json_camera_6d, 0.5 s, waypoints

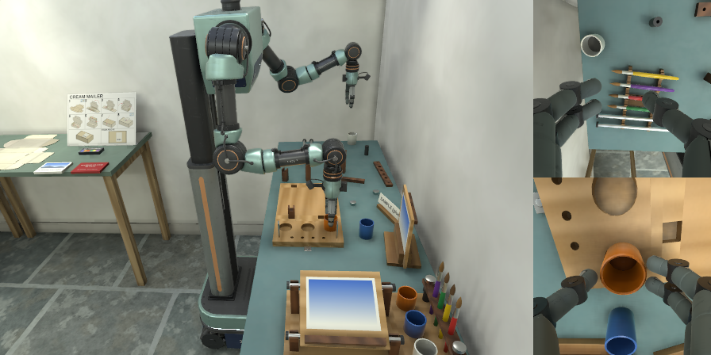R 215 130 1191, 5 88 48, 16 -48 86, 47, tips 0 -33 145, 12 32 146, -12 31 147. L 398 -357 1693, 6 88 48, -10 48 -87, 40, tips 0 29 146, 12 -28 147, -12 -28 147. Base. Camera 767, -6 -88 -48
{"right": {"position": [0.215, 0.130, 1.191], "rotation": [-0.986, -0.030, 0.165, 0.159, -0.478, 0.864], "gripper": 0.047, "thumb": [0.000, -0.033, 0.145], "index": [0.012, 0.032, 0.146], "middle": [-0.012, 0.031, 0.147]}, "left": {"position": [0.398, -0.357, 1.693], "rotation": [0.993, -0.006, -0.116, -0.098, 0.481, -0.871], "gripper": 0.040, "thumb": [0.000, 0.029, 0.146], "index": [0.012, -0.028, 0.147], "middle": [-0.012, -0.028, 0.147]}, "base": [0.000, 0.000, 0.000]}

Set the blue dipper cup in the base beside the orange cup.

{"right": {"position": [0.215, 0.113, 1.182], "rotation": [-0.986, -0.031, 0.165, 0.159, -0.477, 0.864], "gripper": 0.053, "thumb": [0.000, -0.035, 0.145], "index": [0.012, 0.035, 0.146], "middle": [-0.012, 0.034, 0.147]}, "left": {"position": [0.398, -0.357, 1.693], "rotation": [0.993, -0.007, -0.116, -0.098, 0.482, -0.871], "gripper": 0.040, "thumb": [0.000, 0.030, 0.146], "index": [0.012, -0.028, 0.147], "middle": [-0.012, -0.028, 0.147]}, "base": [0.000, 0.000, 0.000]}
